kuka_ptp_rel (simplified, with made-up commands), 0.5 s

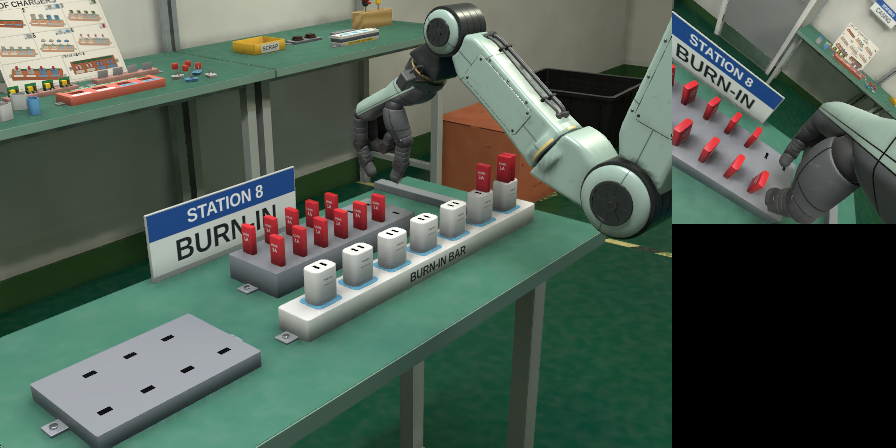R joints 22 12 116 2 -91 -3, 583 -180 128, -1 0 -100, 94 -33 -1, 18, tips 19 30 149, 20 83 150, 8 52 89, -13 48 79. Torso joints 677. Camera 119 976 540, 40 -84 -38, -91 -42 -3

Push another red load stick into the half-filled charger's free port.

PTP_REL {A1 -0.86, A2 -2.40, A3 -5.68, A4 -0.51, A5 8.09, A6 0.44}
GRIP(17.7)
